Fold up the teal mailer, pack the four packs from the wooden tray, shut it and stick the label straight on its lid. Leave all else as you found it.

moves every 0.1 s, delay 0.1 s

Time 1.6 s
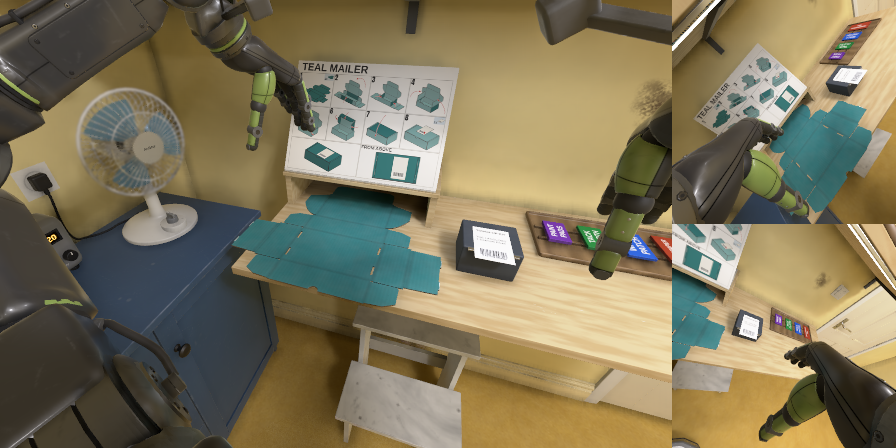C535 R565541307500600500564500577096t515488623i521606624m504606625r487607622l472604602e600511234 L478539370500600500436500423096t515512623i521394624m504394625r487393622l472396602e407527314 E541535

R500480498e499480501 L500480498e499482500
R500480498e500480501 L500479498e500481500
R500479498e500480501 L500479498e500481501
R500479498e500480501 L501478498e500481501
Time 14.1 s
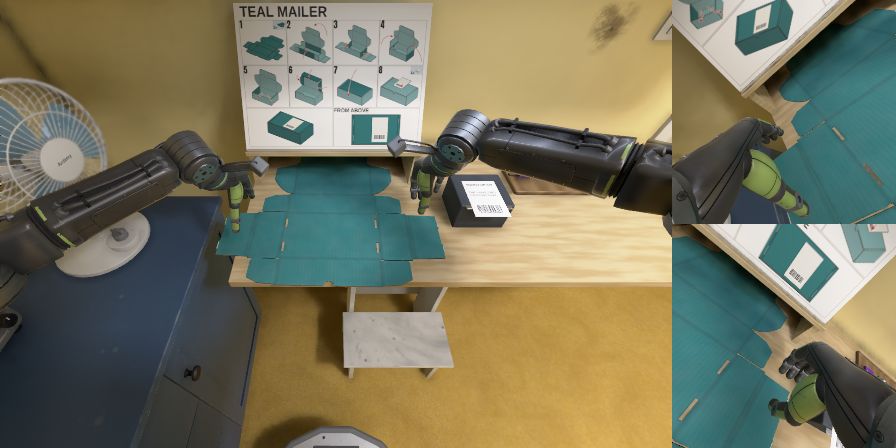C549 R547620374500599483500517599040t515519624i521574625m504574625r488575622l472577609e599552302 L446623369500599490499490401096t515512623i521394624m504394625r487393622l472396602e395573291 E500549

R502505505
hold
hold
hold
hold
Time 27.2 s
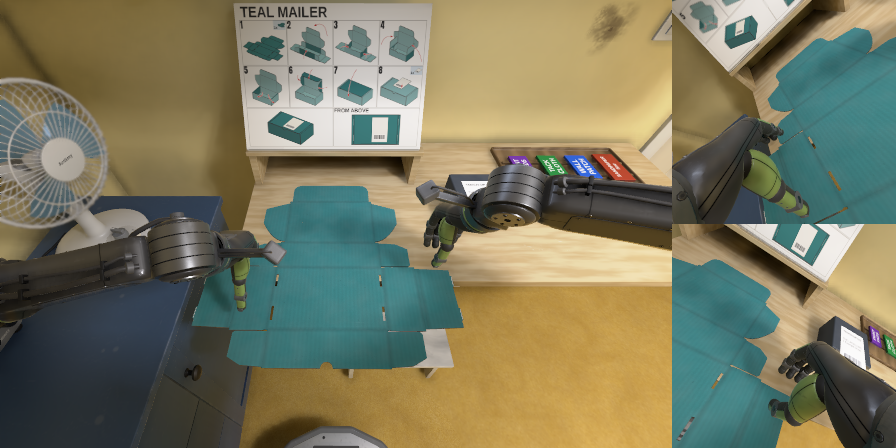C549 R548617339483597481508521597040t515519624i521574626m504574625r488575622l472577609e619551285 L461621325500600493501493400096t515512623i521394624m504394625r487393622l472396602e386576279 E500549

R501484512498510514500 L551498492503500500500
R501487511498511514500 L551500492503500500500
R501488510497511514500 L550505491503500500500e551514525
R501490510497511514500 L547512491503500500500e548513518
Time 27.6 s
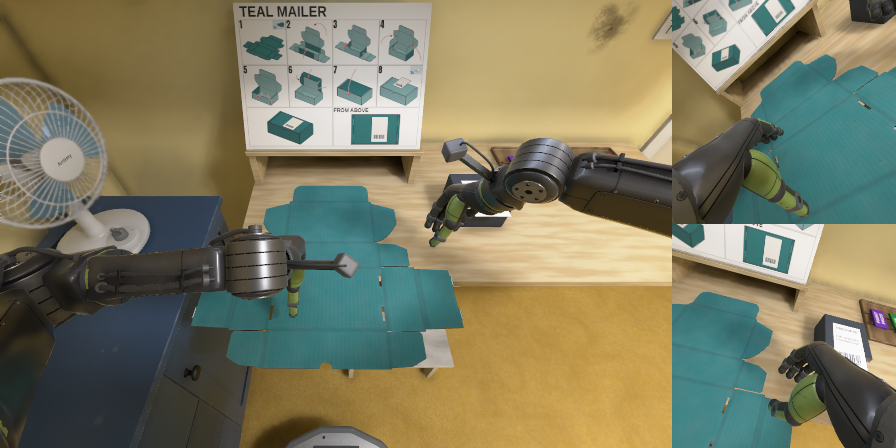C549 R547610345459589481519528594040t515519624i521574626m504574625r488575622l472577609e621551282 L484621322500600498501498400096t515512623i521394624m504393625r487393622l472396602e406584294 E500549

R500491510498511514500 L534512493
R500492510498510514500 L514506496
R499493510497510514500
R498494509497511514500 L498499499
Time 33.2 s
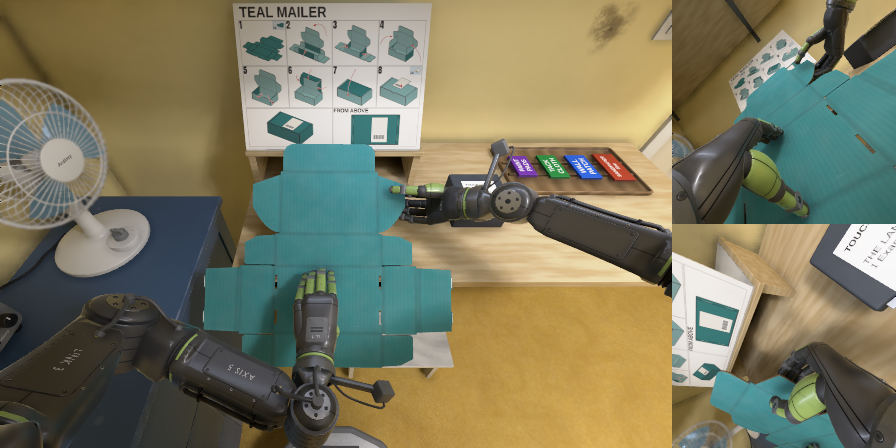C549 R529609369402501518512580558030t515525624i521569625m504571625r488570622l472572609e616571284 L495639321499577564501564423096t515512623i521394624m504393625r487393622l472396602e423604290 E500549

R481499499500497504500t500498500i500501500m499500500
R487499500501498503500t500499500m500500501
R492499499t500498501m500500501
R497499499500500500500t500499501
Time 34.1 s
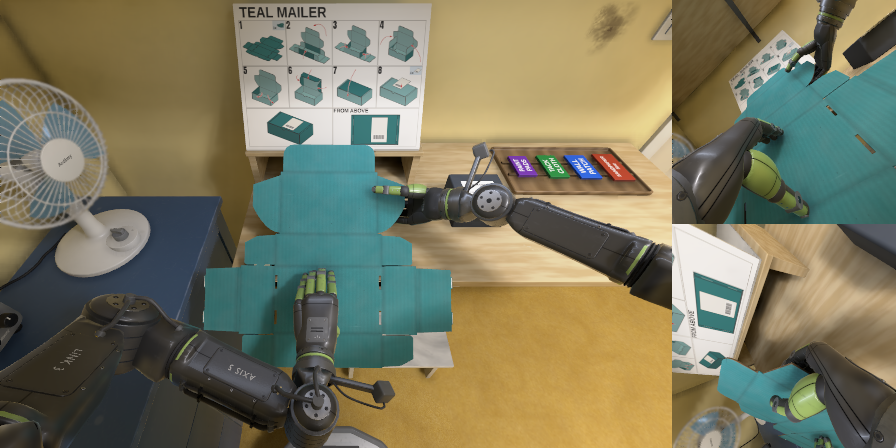C549 R522609369401495514504581559028t515525625i521569625m504568626r488569622l472571609e611577287 L495639321499577564501564423096t515512623i521394624m504393625r487393622l472396602e424604290 E500549

Rt500505500i500496500m500494499r500494500l500495500
Ri500496500m500494500r500494500l500495500
Rt500503500i500495500r500494500l500495500
Rt500504500i500495500m500495500r500494500l500495500
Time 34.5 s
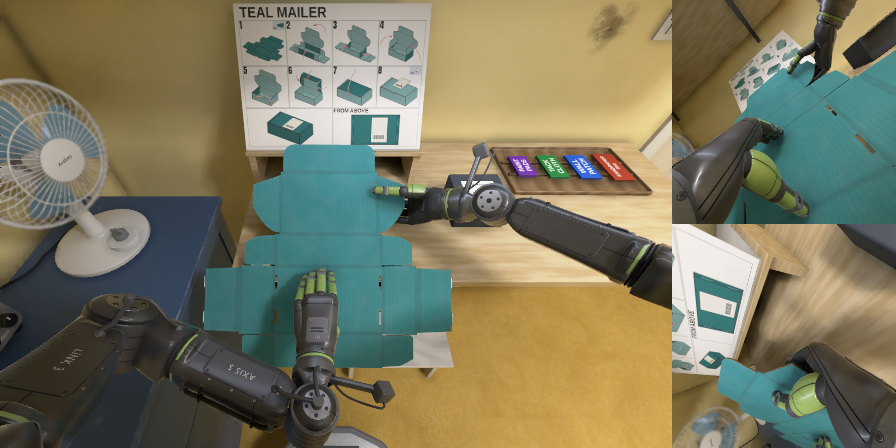C549 R522609369401495514504581559014t515532624i521563625m504559625r488561622l472564609e611577287 L495639321499577564501564423096t515512623i521394624m504393625r487393622l472396602e424604290 E500549

Rt500505500i500495500m500494500r500494500l500495500
Ri500495500m500494500r500494500l501495500
Rt500505500i500495500l501495500
Rt500501500i500495500m500499499l500495500
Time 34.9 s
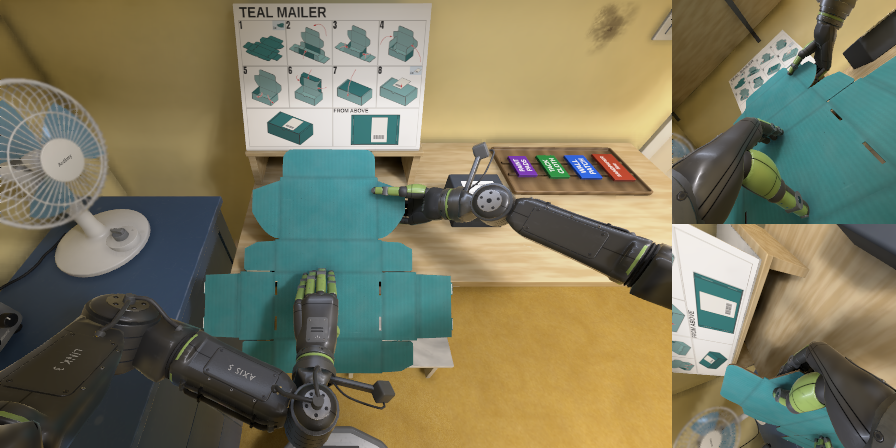C549 R522609369401495514504581559004t515537625i521557625m504553626r488554622l472558609e611577287 L495639321499577564501564423096t515512623i521394624m504393625r487393622l472396602e424604290 E500549

Rt500502499i500496500m500498499l500496500
Rt501513496i500495498m500495498r500497499l500495500
Rt503525490i499490495m501492497r501496498
Rt504532485i499487493m501491496r501495498l501498499
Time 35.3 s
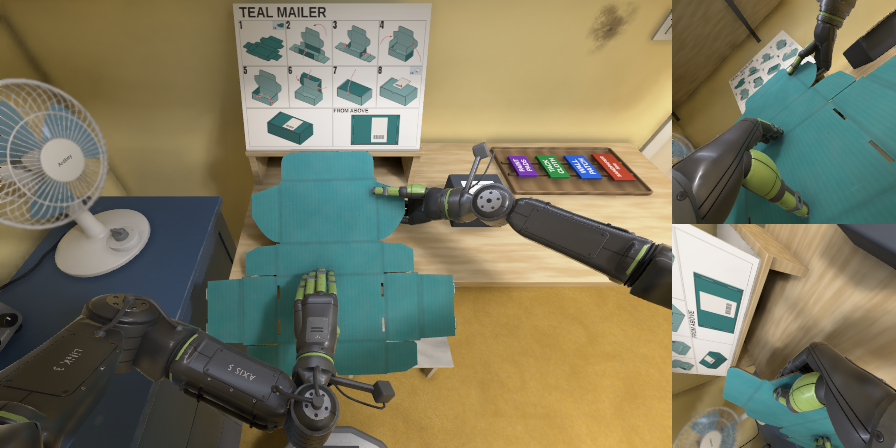C549 R522609369401495514504581559000t515537625i521552625m504552626r487552622l472552609e611577287 L495639321499577564501564423096t515512623i521394624m504393625r487393622l472396602e424604290 E500549

Rm501491495r501495498l501498499
Rt504530485i499486493m501490495
Rl500499500 L499499498
L499496493e498506494
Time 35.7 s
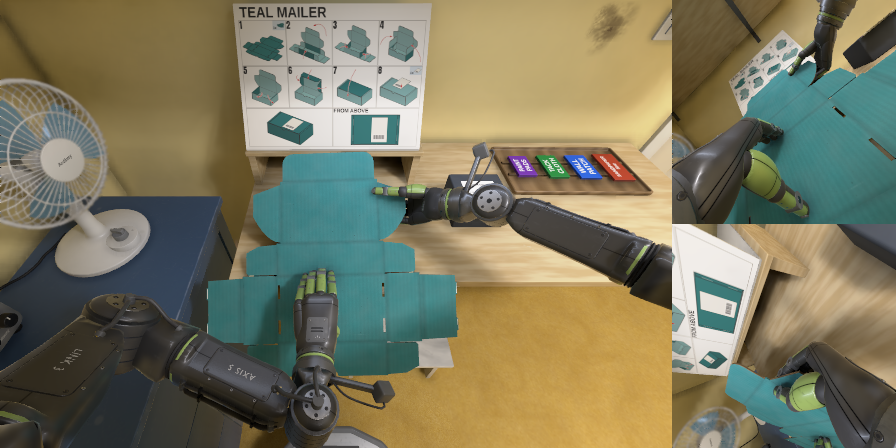C549 R522609369401495514504581559000t516539624i523552625m504551626r488551622l472550609e611577287 L495639321499577564501564423096t515512623i521394624m504393625r487393622l472396602e424604290 E500549

R499497500 L500493487e497511489
R497490507501500500500 L503495488e501511489
R496483515502500501500 L506499493e504510491
R495480518502501501500t502530485l501499500 L508502496e506509492
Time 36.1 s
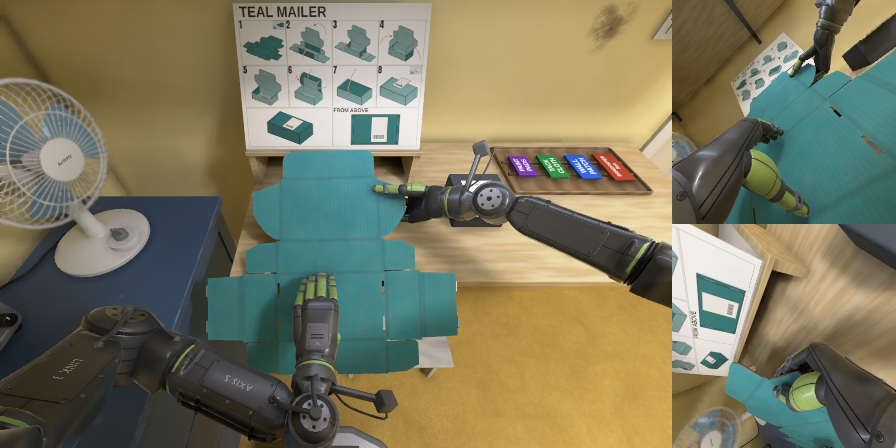C549 R522607371401495514504580560000t516539624i524552625m505551626r488551622l473550609e611577288 L496637317499577564501564423096t515512623i521394624m504393625r487393622l472396602e423607286 E500549

R495480518503501501500 L508503497e506509493
R494479518503500501500 L507501496e506508493
R495480517502500501500 L507501495e506508492
R495480516502501501500 L507501496e505508492
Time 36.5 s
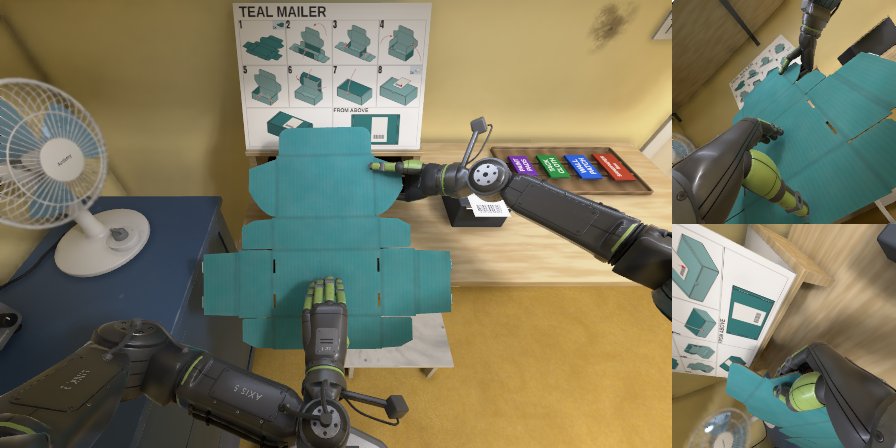C549 R519599379401493514503578563000t516539624i524552625m505551626r488550622l473550609e606575292 L500639316499577564501564423096t515512623i521394624m504393625r487393622l472396602e426611283 E500549

R496484513502501501500 L505502497e504507492
R497488509502501501500 L504501497e502506493
R497491506 L503500498502500499500e501506492
R498495503i495485493l501499499 L502503501508500500500e501508489
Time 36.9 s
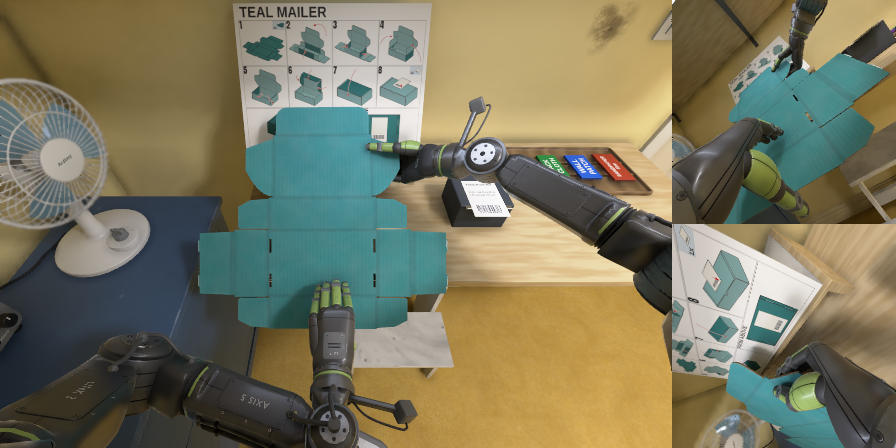C549 R518592385401491514502576565000t516539624i524552625m505551626r488550622l474550609e603574296 L502640315499577564501564423096t515512623i521394624m504393625r487393622l472396602e428614279 E500549

R499497500 L502506504515500500500e503510486
L503507506518500500500e504511485
Rm499490495l500501500 L503506507518500500500e505510485
L502505508518500499500e506508488
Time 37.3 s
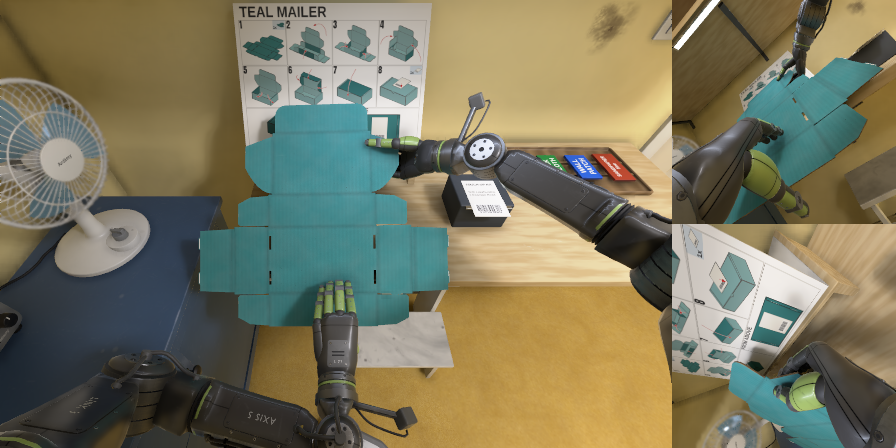C549 R518591386401491514502576565000t516540624i521552625m505551626r488550622l474549608e602574297 L504641317498563577501577437096t515512623i521394624m504393625r487393622l472396602e430619273 E500549

L502505510518500499500e509505494
Ri499485493l499501500 L501504514518500500500e511504496
L501502516517501500500e510504495
L500500509510501500500e506503497
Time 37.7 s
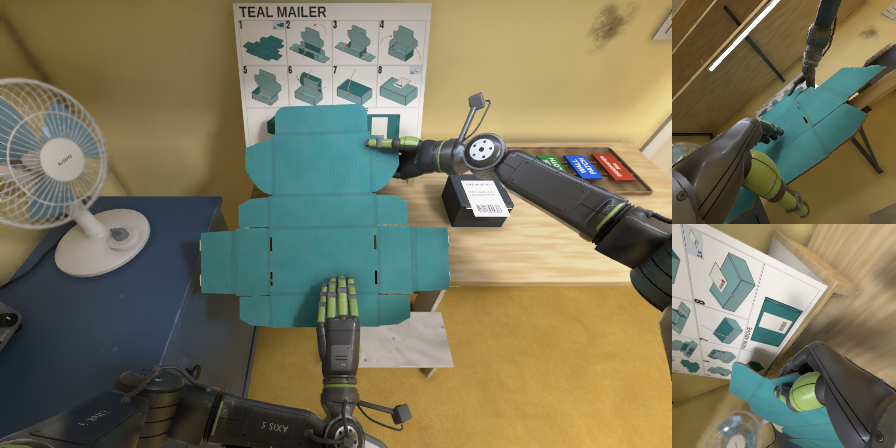C549 R518591386401491514502576565000t515540624i523552625m502551626r488550622l474550608e602574297 L505643323498540592501592460096t515512623i521394624m504393625r487393622l472396602e434621270 E500549

Ri494485492 L499499502
hold
hold
Ri502488495r501496498
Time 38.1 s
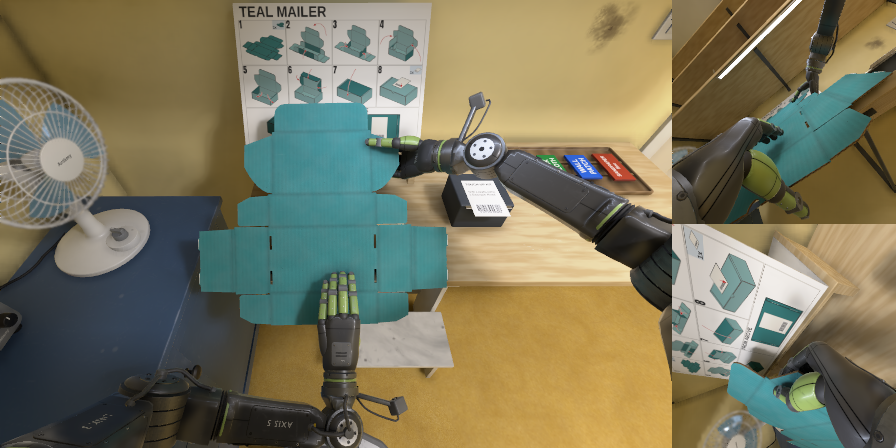C549 R518591386402490514502576565000t516539624i518552624m502551626r488550622l473551608e602574297 L505643326499531595500595469096t515514623i521394624m504393625r487393622l472396602e435622269 E500549

L499499501501500500500t500498501
L501500503
R499500499i500486494 L504501504499500500500t500497501
R499502500502500500500 L503500504496500500500t501496501
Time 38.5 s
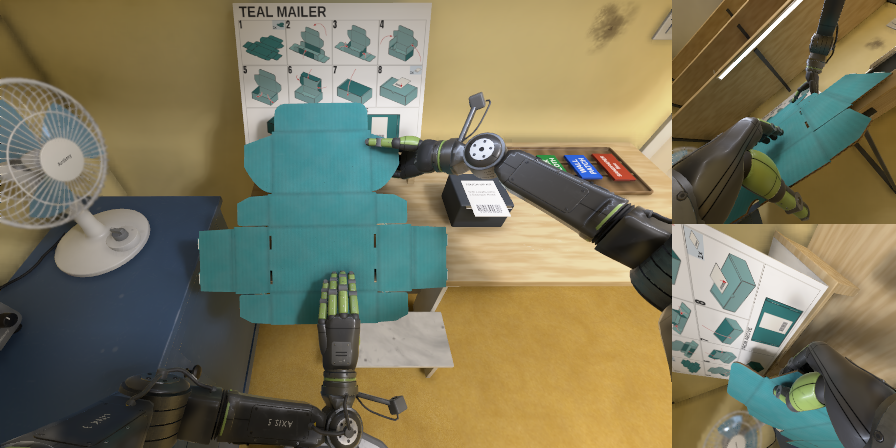C549 R518591386402490515502575566000t516540624i520552625m502551626r488550621l473551608e602574297 L505643326499531595500595469096t515515622i521394624m504393625r487393622l472396602e436622269 E500549

R499504502505500500500t501530485m503490494r500497498 L500498502492500500500t501495502
R499506502506500501500 L499497501490499499500
R499506502506500501500 L499497500490500499500
R500507500506500500500t500529486i501485493m499491495r500499500 L499497499490500500500
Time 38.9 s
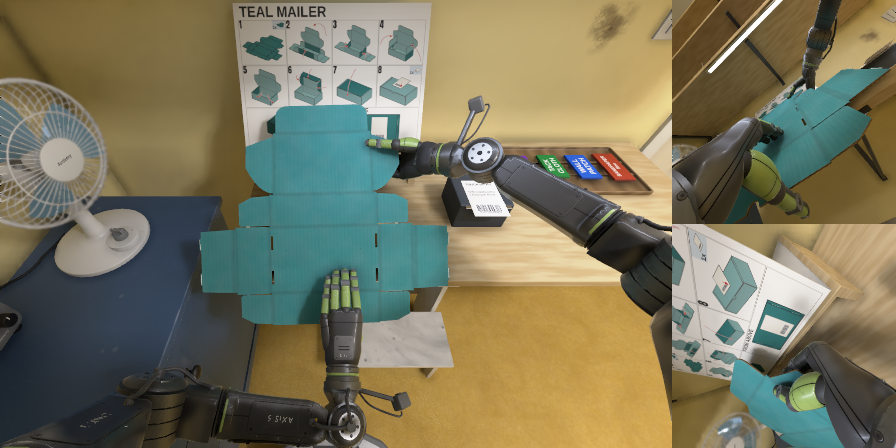C549 R518592388402489514502571570000t517540624i518553625m506551625r488548620l473551608e601577296 L506644327499541591501591459096t515514622i521394624m504393625r487393622l472396602e435622269 E500549

R500508499506500500500 L499497499490500500500t501495502m500501500
R499510497506500500500 L499498500490500500500
R498512496506500500500 L499498501490500500500t501494502m500502501
R498513495506499500500t498527486i502483492m500489494 L499498501489499500500t501492502m500503501
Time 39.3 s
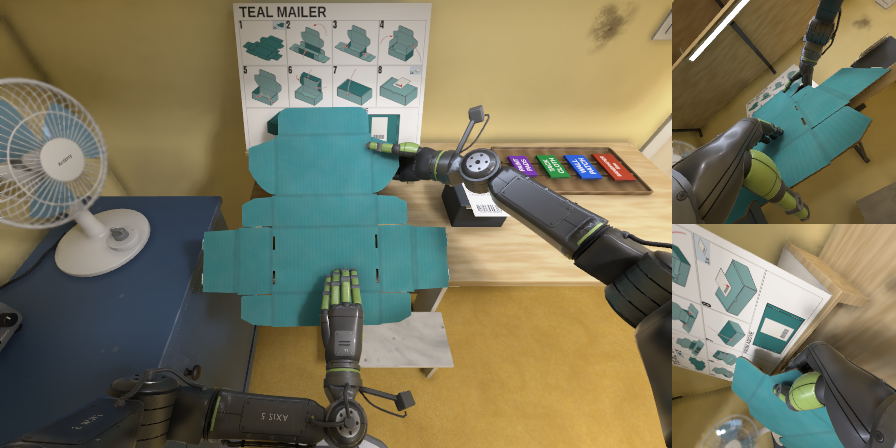C549 R519595389402487514502564577000t518541624i518554625m504551625r488548621l473551608e599583295 L507643326499554584500584446096t515515622i521393624m504391624r487393622l472396602e432622269 E500549

R498514493505499500500 L498498502489499500500t501491503m500504502
R497514491504499500500 L498499503490500500500m500504501e497497505
R497513491504499499500t496527487i502482492 L498499503491499500500t502492503i500502501m500505502
R497513491503499499500t501528486i502484493m503491496r500497499 L498499504493499500500t502490503
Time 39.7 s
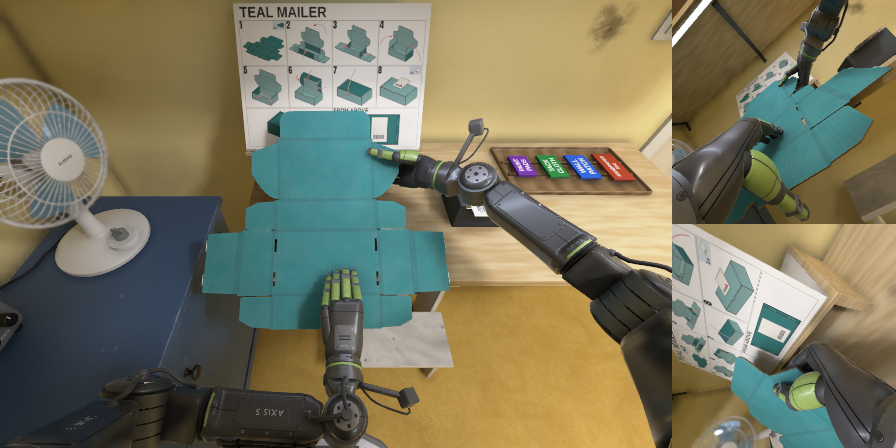C549 R519598389402484513502557582000t518542624i518554625m501551625r488549621l473551608e597590293 L507643325499565576500576435096t514516622i521393624m504391625r487393622l472396602e430621269 E500549

R496511491 L499500504495499500500t502488504m500506501
Lt503486505
Lt503485505i500503501m500507501
R497505495 Lt503486504i500504501m500508501
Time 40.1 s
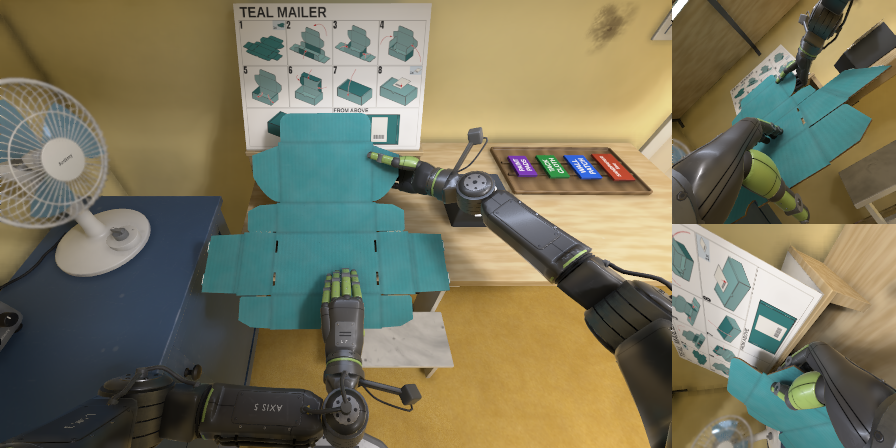C549 R519601387402484512502554584000t522542624i525554625m502551626r487550622l473551608e597592291 L507643324499570572501572430096t514516622i521392624m504391625r487393622l472396602e430621270 E500549

Rt495528486i494483492m502490495r501495498 Lt503487504
L498501505t499506498i500499500m500499500
Lt498515493m500499500
Lt498514492
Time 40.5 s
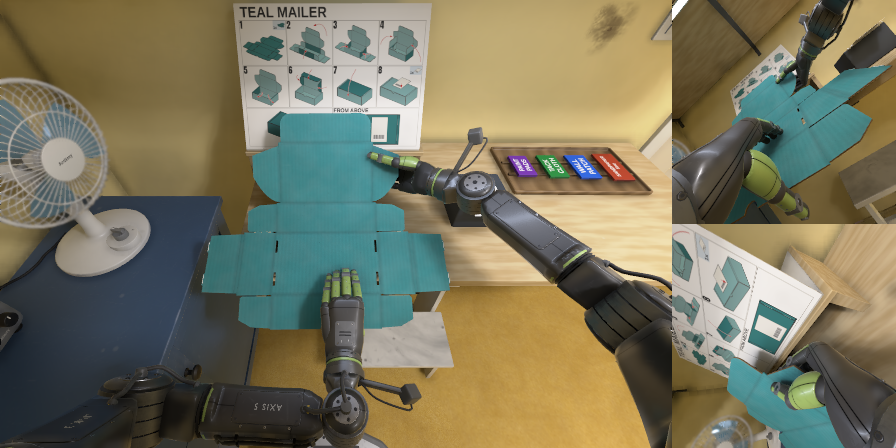C549 R519601387402484512502554584000t522542624i522554625m502552626r487550622l473551608e597592291 L507643324499570572500572430096t514516622i521392623m504391624r487393622l472396602e430621269 E500549

Lt500507496i500502501m500501501
hold
Rt495527486m502489494r502495498 Lt502499501
Lt501500500
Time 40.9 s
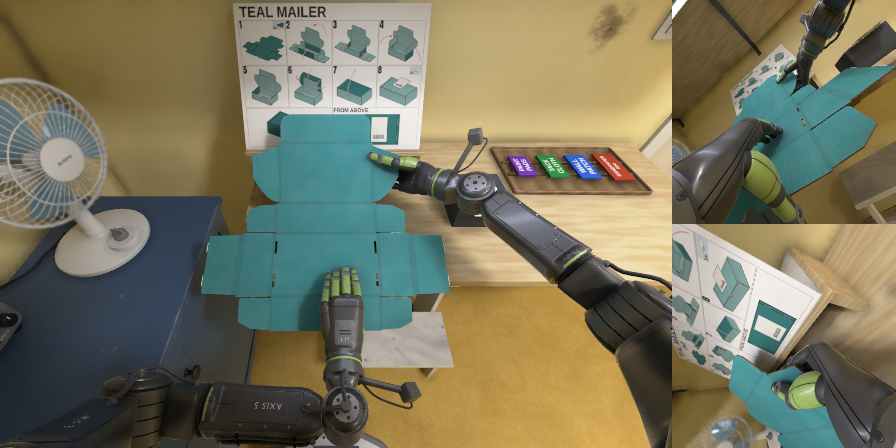C549 R519601387402484512502554584000t522542624i521554625m502551626r487549622l473551608e597592291 L507643325499570572501572430096t512530614i521392623m504390624r487393622l472396602e430621269 E500549

L499502503498500500500
hold
hold
R496499496 L498500500500500500500
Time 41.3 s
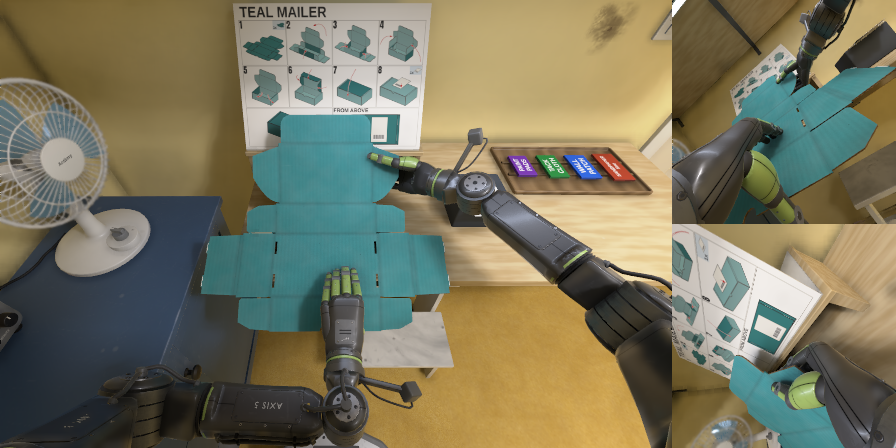C549 R519601387402484512502554584000t521542624i521554625m501551626r488548622l473551608e597592291 L507643325499570572501572430096t513531614i521392624m504390625r487393622l472396602e430621270 E500549

R496494497498499500500e505491503 L498498497501500500500
R497490497 L498496496501500500500
R498487499498500500500 L499494495501500500500
R498486500498500500500t495527486i499481491r500499499 L499494493502500500500t500499500
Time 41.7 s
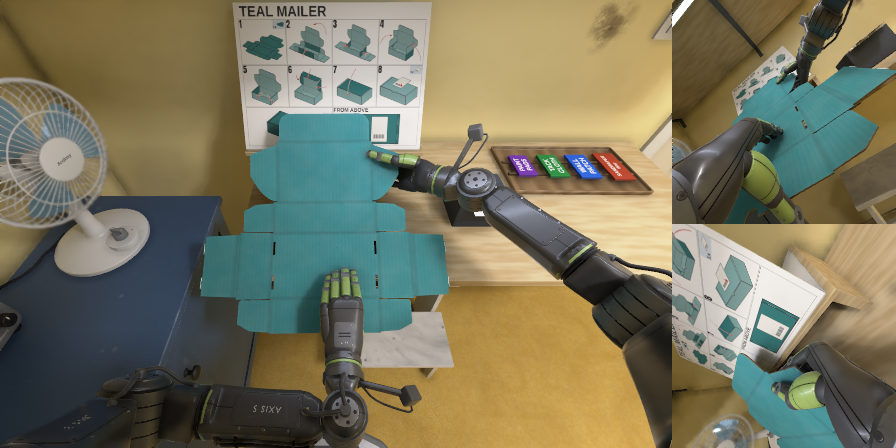C549 R519599387402485512502555583000t521542624i521555625m502549625r488546621l473551608e598589291 L506641323499569573501573431096t514531614i521393624m504391625r487393622l472396602e430621269 E500549

R499486501 L499496493503500500500
R499491500499500500500 L499500498509500500500
Ri503484493 L499505502515500500500
L500506504517500500500e508500502
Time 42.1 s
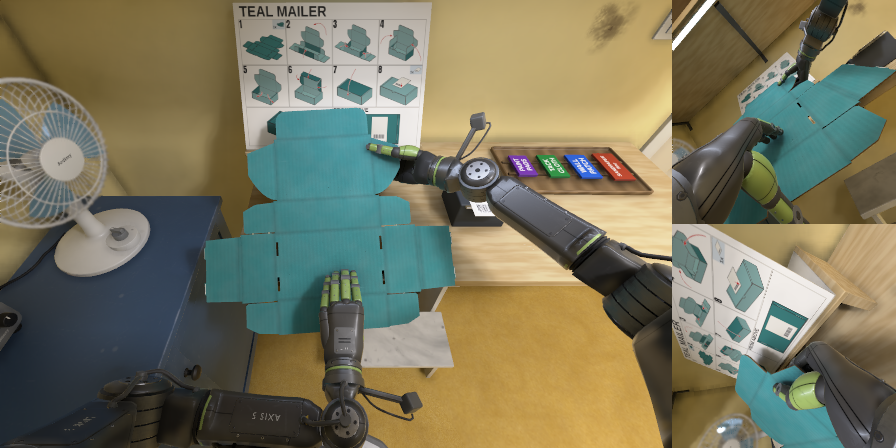C549 R518594387402485513502557582000t518542624i516554625m502550625r488546620l473551608e600585293 L506640322499563578501578437096t514529614i521393624m504391625r487393622l472396602e430622268 E500549

L500506505517500500500e510499503
L499506507517500500500e511500502
Rt497527486i503483493r500500501 L499507508517500500500e513501502
L499506510518500500500
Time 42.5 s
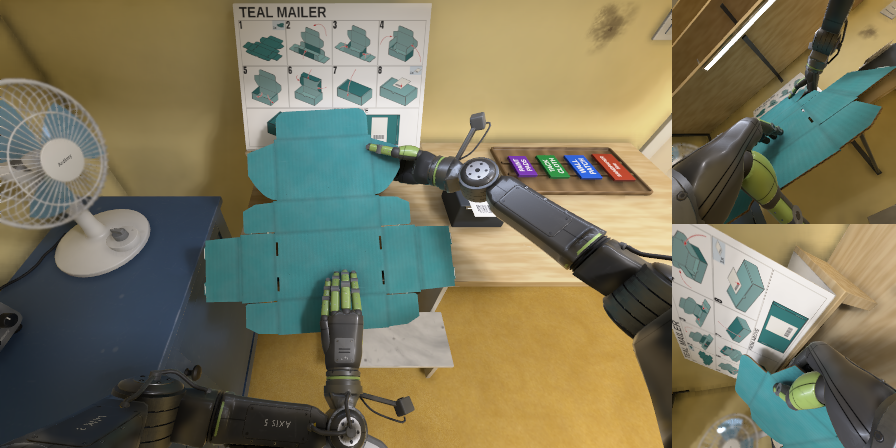C549 R518594387402485513502557582000t518542624i516554625m502550625r488546620l473551608e600585293 L506643325499540591500591460096t514529614i521393624m504391625r487393622l472396602e434622268 E500549

L499504512517500500500t502500501
Ri503482492r500498499 L499501509510500500500t503499501e510502499
hold
hold
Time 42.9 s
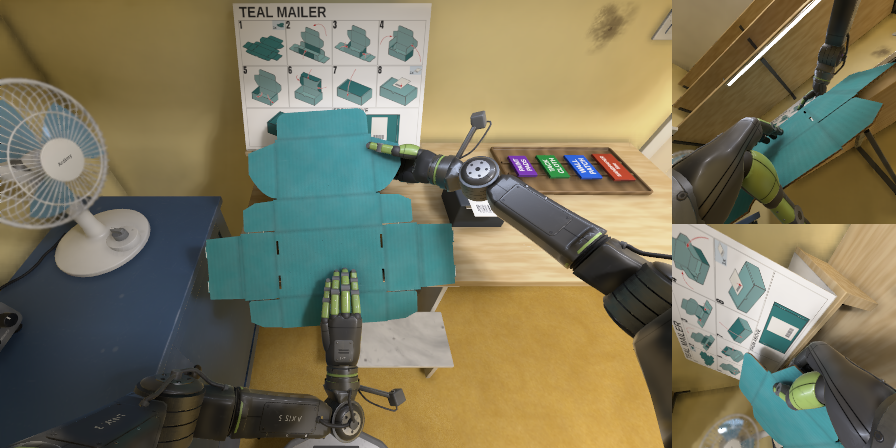C549 R518594388402485513502557582000t518543624i516555625m502549625r488546621l473551608e599585293 L506644329499519598500598481096t515529615i521393624m504391625r487393622l472396602e440623269 E500549

Rm503493496r500499499
L499499499499500500500
L498499488493500500500
L497499477487499500500t501500500
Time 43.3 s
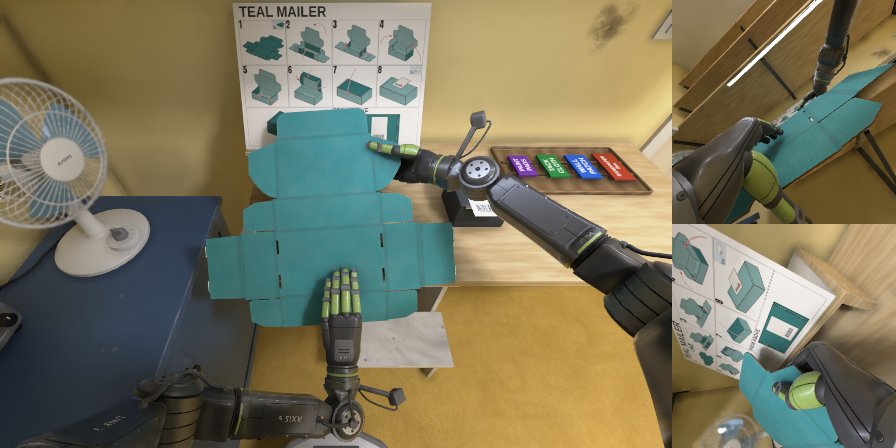C549 R518594387402485513502557582000t520542624i519555625m504549625r488544620l473551608e600585293 L506644329499519598500598481096t517529615i521393624m504391625r487393622l472396602e440623268 E500549

L497498476485499500500t501499501
L498495482484500500500
L499493488483500500500t501499500
L499491492482500500500
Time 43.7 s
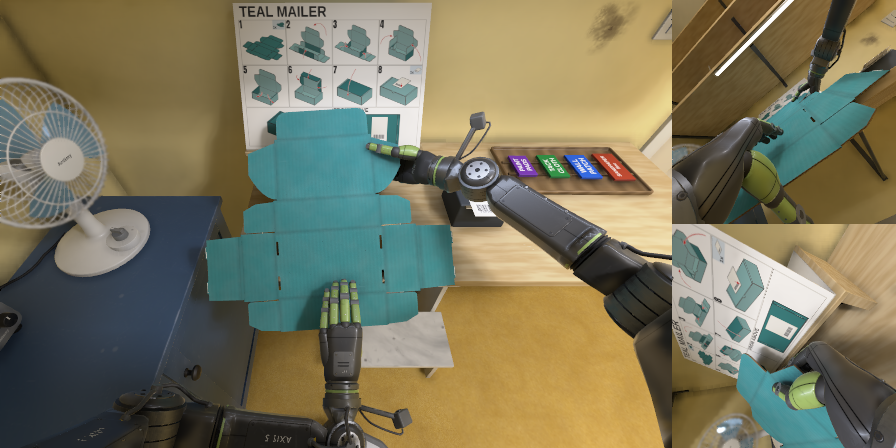C549 R518594387402485513502557582000t520542624i519555625m504550625r488545620l473551608e600585293 L506644320499540592500592460096t517528616i521393624m504391625r487393622l472396602e434624264 E500549

R499498499501501501500 L499491493483500500500e492498500
R500498497502502502500 L497491494483500500500e493497502
R500498496503503503500 L495490495483500500500e493498501
R500498496503503503500 L492488496484500500500e492498501
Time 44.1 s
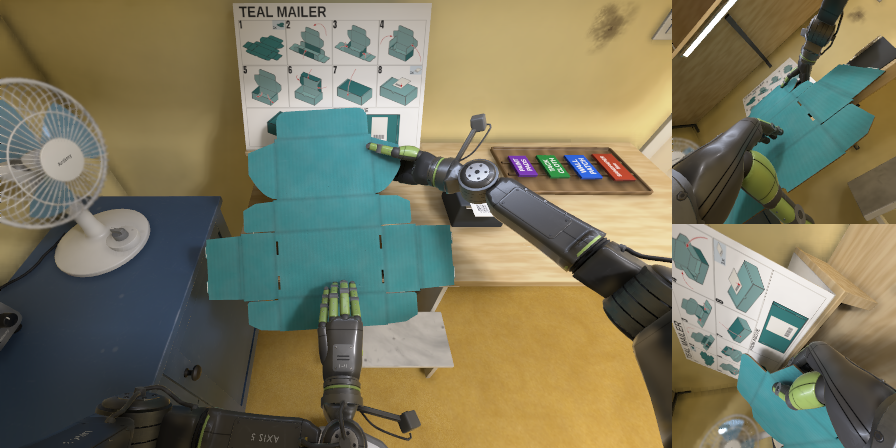C549 R518594387402484514502556583000t520542624i519555625m504550625r488545620l473551608e600586292 L506642317499564577500577436096t518527615i521393624m504391625r487393622l472396602e430624263 E500549

R499498497503503503500t495527486i501481491m500493496r501498499 L484485503487500500500e485494504
R499498497502503503500 L476481511491500500500e478490508
L475479520e478487512
L479479523499500499500e481487513
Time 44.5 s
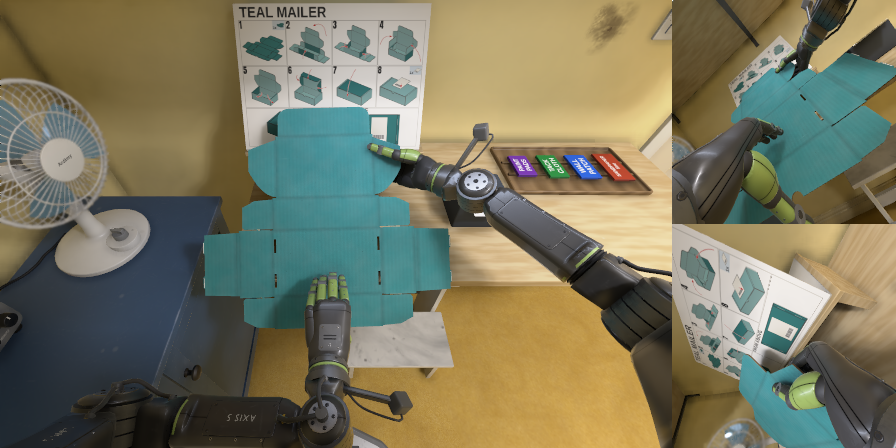C549 R519594386404479517504552585000t519542624i518554625m503549625r488544620l473551608e600590290 L499636318499578563500563422096t518527615i521393624m504391625r487393622l472396602e423621265 E500549

Rm501494497r500499500 L488486515
L496495504
R500498498501500500500
hold
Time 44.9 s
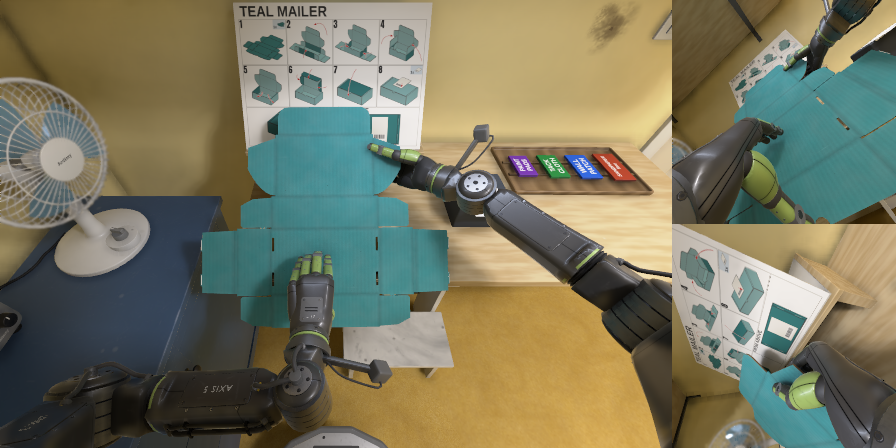C549 R519594386404479518504553585000t519542624i518555625m503549625r488544620l473551608e600590290 L494630324500579562501562421096t518527615i521393624m504391625r487393622l472396602e418617268 E500549

hold
R498497500 L500502502498500500500
R497496501 L500505504496500500500
R496496502 L500503503
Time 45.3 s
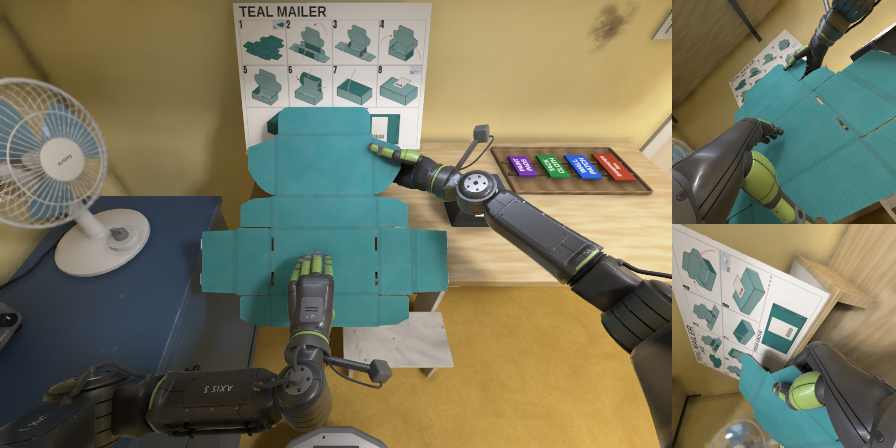C549 R519593386404479517504552585000t519542624i518555625m503549625r488544620l473551608e600590290 L494631324499579561501561421096t518527615i521393624m504391625r487393622l472396602e418617268 E500549

L500500501498500500500
R498498500t495527486m501495497r500498499 L499499502494500500500
L499500503490500500500
L500500502493500500500
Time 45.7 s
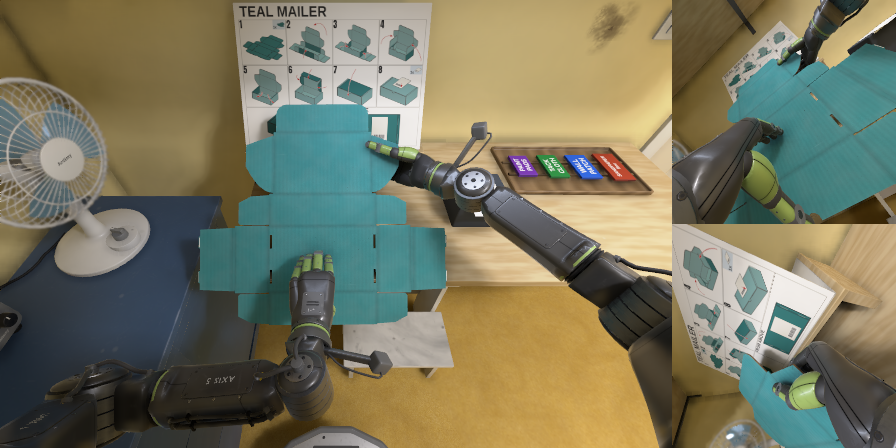C549 R518593387404479518504552585000t519542624i518555625m503550625r488544620l473551608e599589291 L494632326499583555501555417096t518527615i521393624m504391625r487393622l472396602e418617269 E500549

hold
Rt495526486m501495498r501497498
hold
R500500498500499500500t497520491i502484493m501496498r501497499 L499499500499500500500
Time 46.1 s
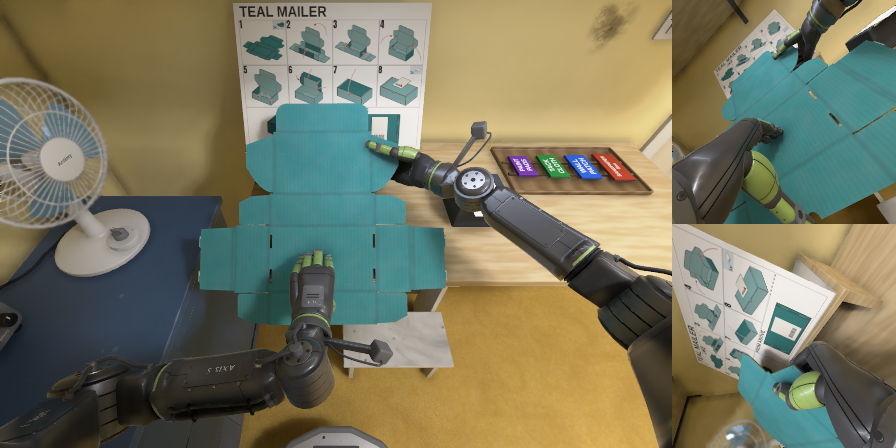C549 R518593387404479518504552586000t518542624i518555625m503550625r488545620l473551608e599589291 L494632326499586550501550414096t518527615i521393624m504391625r487393622l472396602e419617270 E500549

R502507496502497497500t498507497i501495498m500499499r500499500 L499499501494500500500
R504513494504495495500t500499500i499501500m500501500r500501500l500501500 L499498503490500500500
R503512493504493494500t499497500i499503500m500503500r499504500l500503500 L500498503488500500500
R501507492504493494500t499495500i499505500m500505500l499506500 L499498503487500500500e505495511
